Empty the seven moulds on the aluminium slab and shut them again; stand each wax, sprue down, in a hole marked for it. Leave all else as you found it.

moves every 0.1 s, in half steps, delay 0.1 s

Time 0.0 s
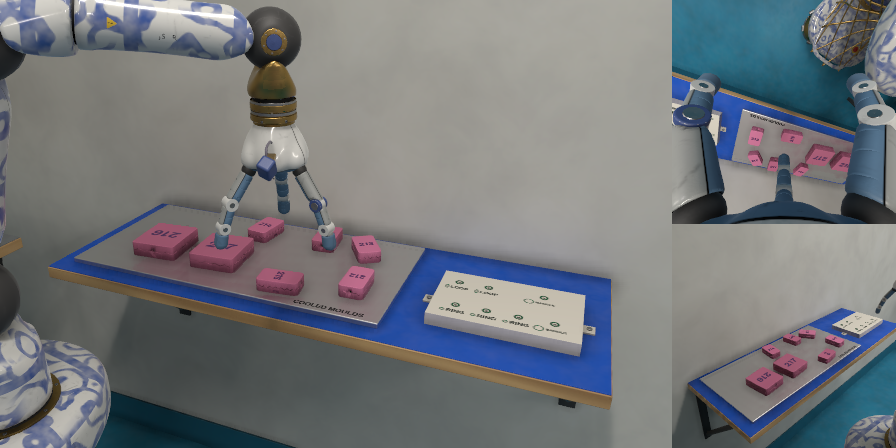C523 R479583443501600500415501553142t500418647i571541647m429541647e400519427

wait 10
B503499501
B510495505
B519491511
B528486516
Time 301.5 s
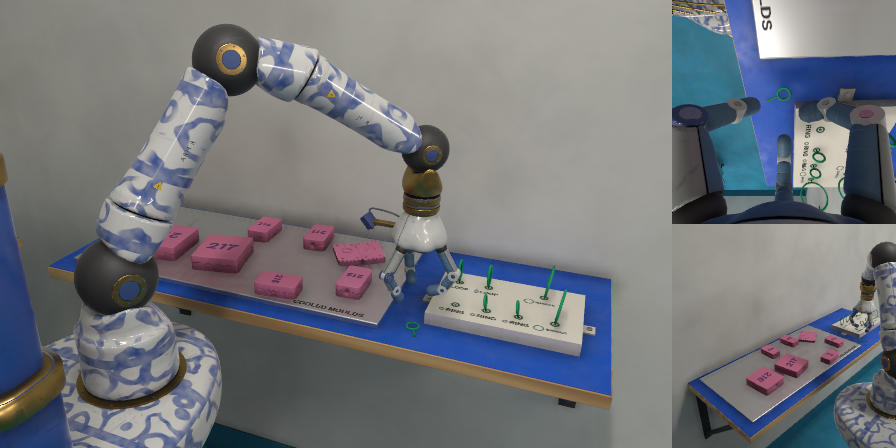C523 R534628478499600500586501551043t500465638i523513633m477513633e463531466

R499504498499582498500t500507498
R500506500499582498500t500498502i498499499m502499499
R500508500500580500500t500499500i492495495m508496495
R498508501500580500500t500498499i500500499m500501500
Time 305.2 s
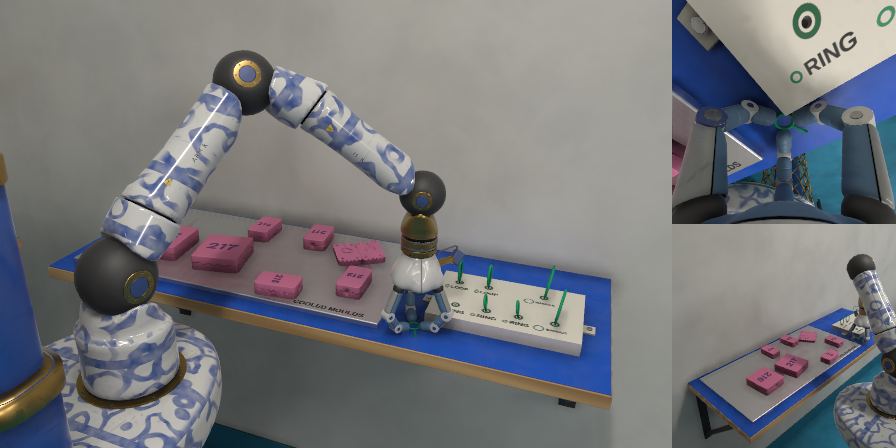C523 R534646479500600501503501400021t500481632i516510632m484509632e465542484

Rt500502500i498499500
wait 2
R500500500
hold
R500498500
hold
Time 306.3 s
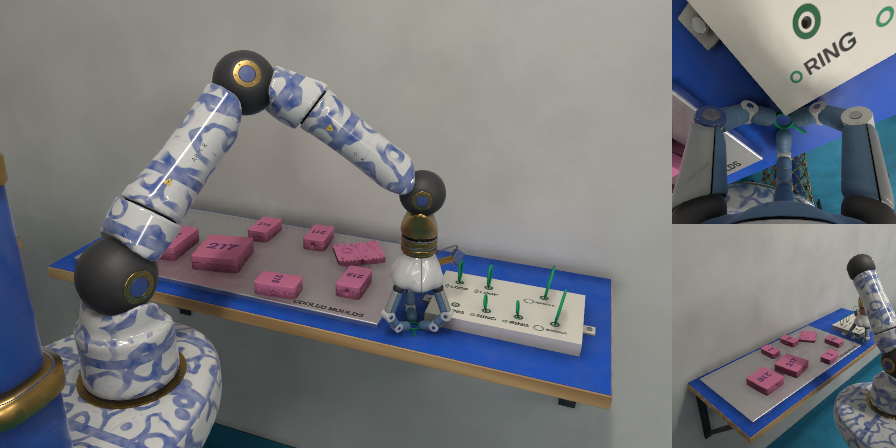C523 R534646479500600501503501400020t500481632i515509631m485509632e465542484

R500492500
R500486500t500502499m501499499
R500480500i499499500
R500472500
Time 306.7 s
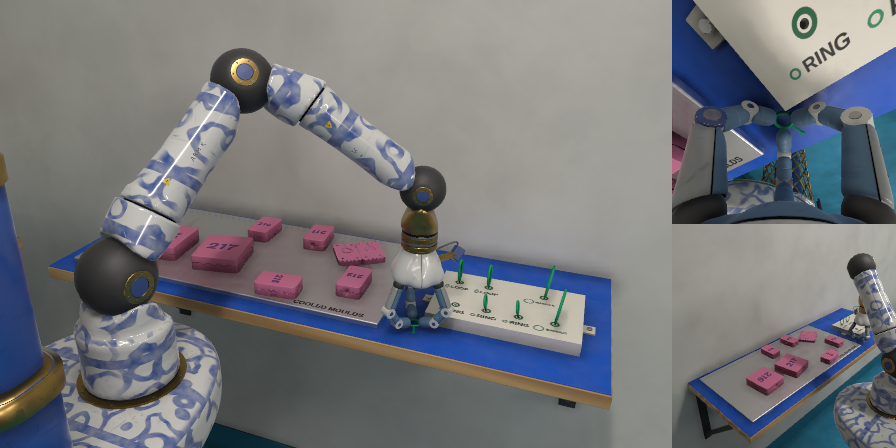C523 R534644478500600501503501400019t500482632i515509631m485509632e465541483

R500472500m502499499
R500482500498500501500
hold
hold
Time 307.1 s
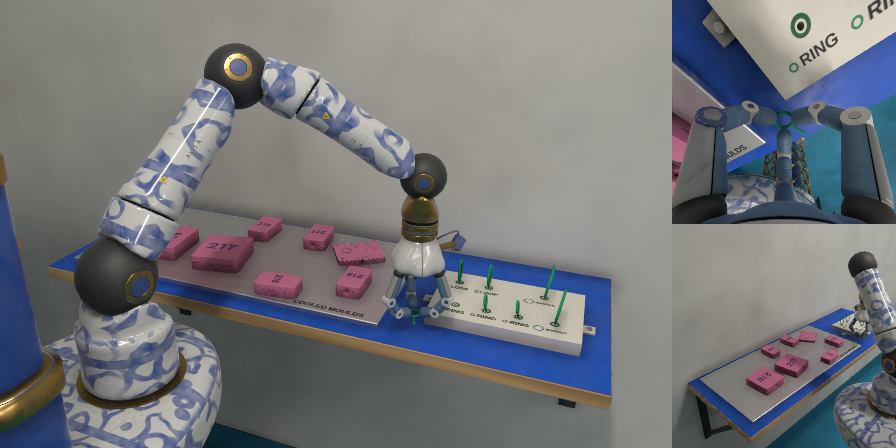C523 R534639479500600500503500400019t500482632i515509632m485509632e463539482

hold
R505482502498478494500
R510464503493452488500
R512464502488434485500
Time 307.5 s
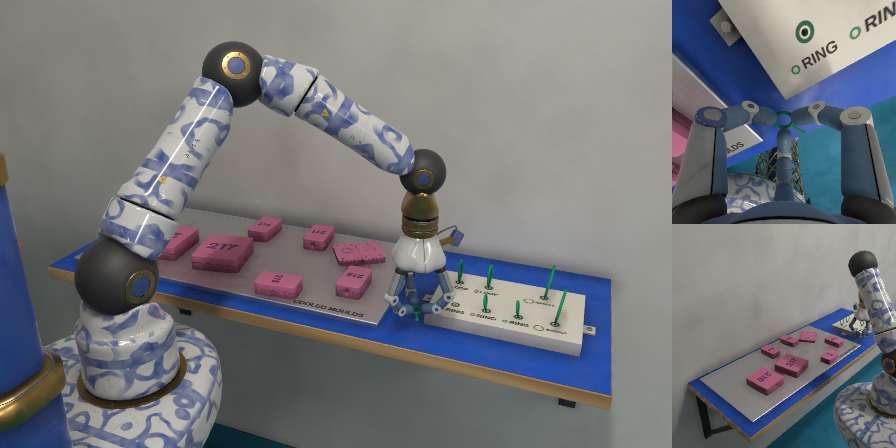C523 R535636479503600499514498401019t500482632i515509632m485509632e462538482

R512476504482424486500
R510484505477420485500
R509488505475418486500
R510488503472420489500
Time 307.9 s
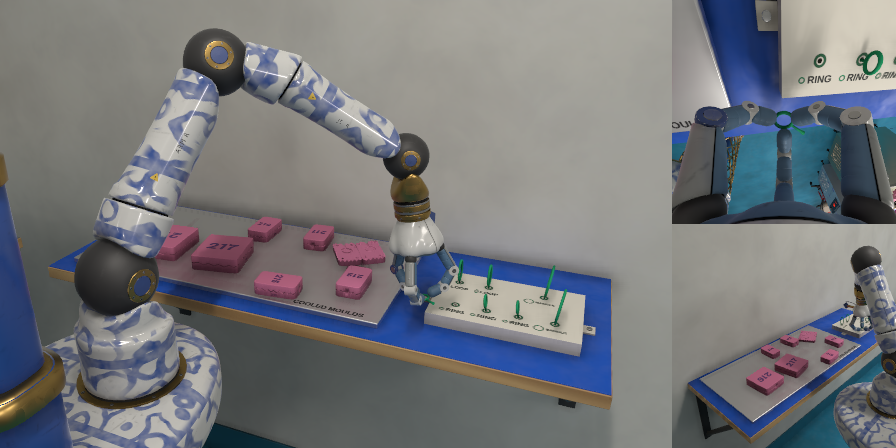C523 R538631479517598490564481426019t500482632i515509632m485509632e456534480

R510490503468422491500
R509490505467422492500
R508492503463424493500
R510492503459426495500
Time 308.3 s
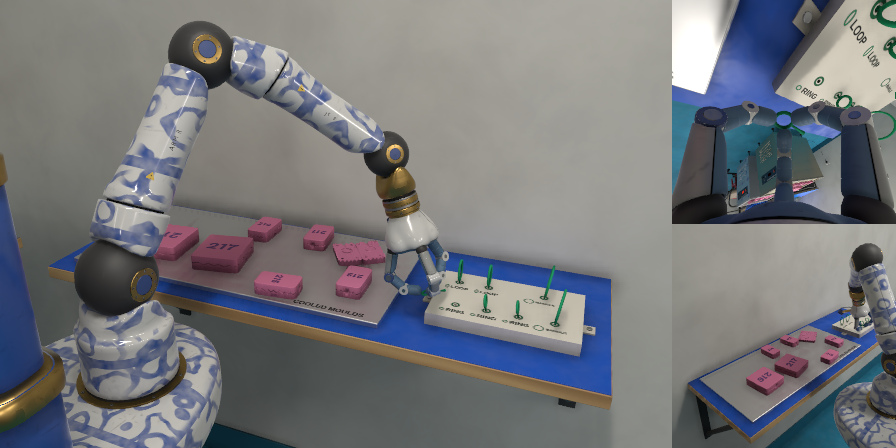C523 R540629480533593482591464481019t500482632i515509632m485509632e451531479

R510494503456428498500
R508494503452430499500i498500499
R508494503451432500500
R508496503447432501500
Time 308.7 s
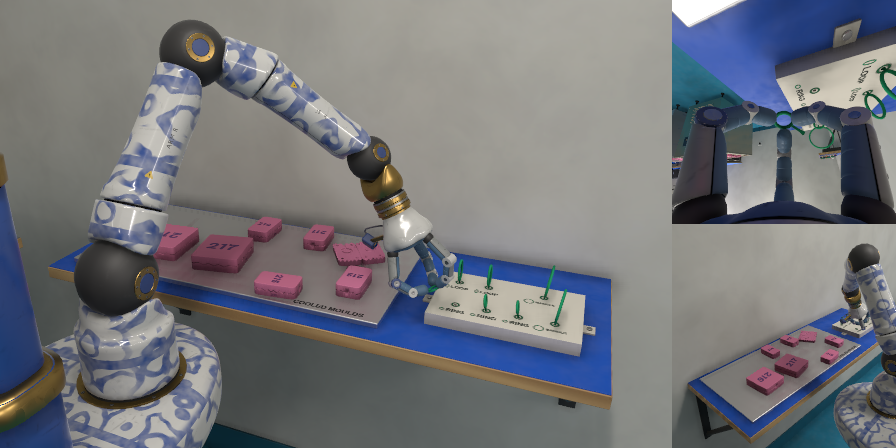C523 R543628480545585474586465536019t500482632i515509632m485509632e448531481

R510496503445434502500
R510496503442438506500
R509496501440442506500
R510498503438444507500
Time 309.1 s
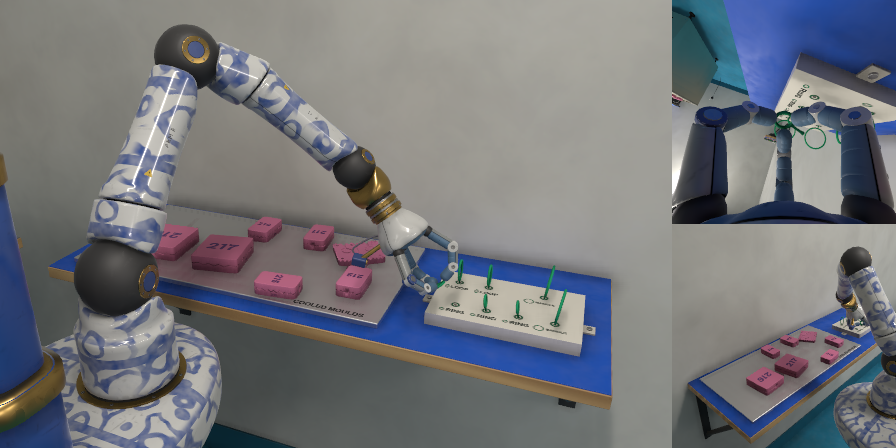C523 R545627480560573466551498586019t500482632i515509632m485509632e444533486

R508498503436446508500
R510498503433448509500
R510500503431452510500
R510502503430456513500
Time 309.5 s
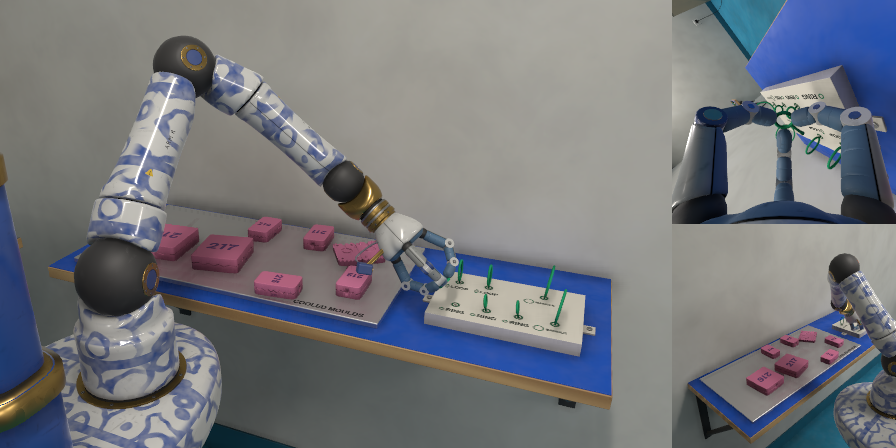C523 R548626481571559460513545589019t500482632i515509632m485509632e441538494

R510502503428458513500
R510502503428460513500
R511504500426466514500
R513514501430470513500
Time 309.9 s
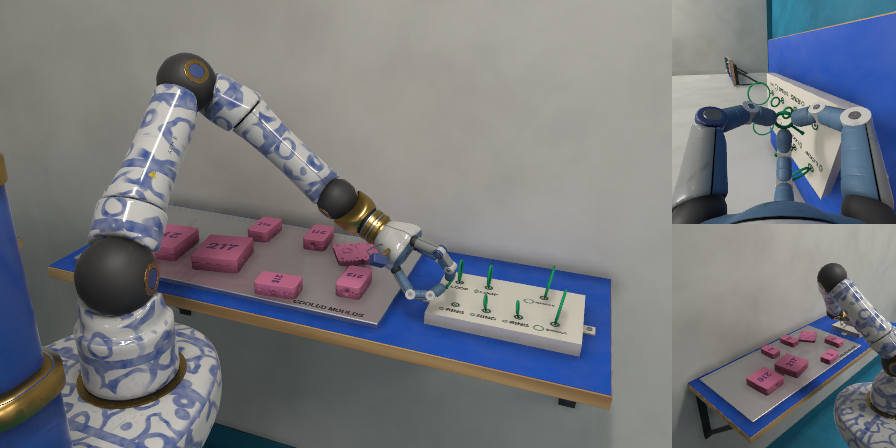C523 R550626481579543456483584551019t500482632i515509632m485509632e439545503

R513520501440476511500
R507514502464486508500
hold
R500500500
